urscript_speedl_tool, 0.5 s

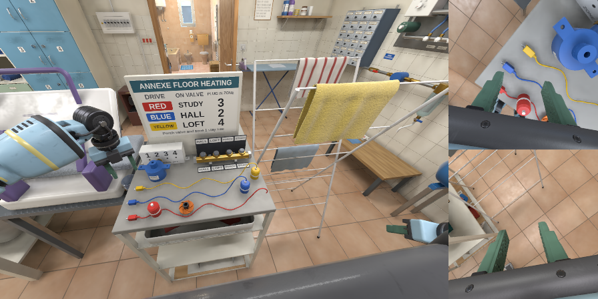R 521 472 188, 14 88 46, 95 1 -30, 44. L -364 422 381, 0 100 0, 80 0 60, 56. Base. Head -8 40. Camera 567, 0 64 77, 100 0 0

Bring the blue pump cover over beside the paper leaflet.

speedl(in_tool([0.000, 0.000, 0.000, 0.00, 0.00, 0.00]), a=5) # right
rq_move(152) # right
speedl(in_tool([0.072, 0.167, 0.036, 0.00, 0.00, 0.00]), a=5) # left
rq_move(124) # left
set_base([0.000, 0.000, 0.000])
set_head([0.00, 0.00])
